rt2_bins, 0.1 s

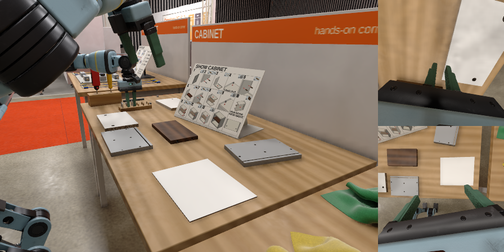R 472 -299 1094, 33 7 -94, 21 -98 0, 110. L 595 314 830, 1 -1 -100, -100 4 -1, 20. Base. Camera 273 -886 1139, 45 83 -33, 88 -48 1

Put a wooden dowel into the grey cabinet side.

0 128 128 128 128 128 128 0 130 147 128 128 128 129 208 128 128 128
